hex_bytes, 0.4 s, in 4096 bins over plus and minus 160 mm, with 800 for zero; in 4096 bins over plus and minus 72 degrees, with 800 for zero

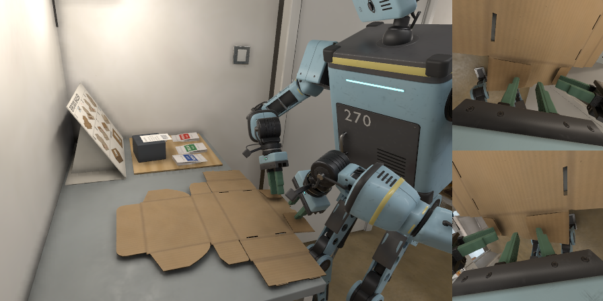R 190 473 833, 17 87 -46, -30 49 82, 35. L 229 471 729, -17 87 47, -29 -50 82, 35. Base. Camera 1301, 2 38 93, 100 -5 0

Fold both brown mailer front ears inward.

83388F5547EB800803ADE84477956580C8017FBAE9800800800
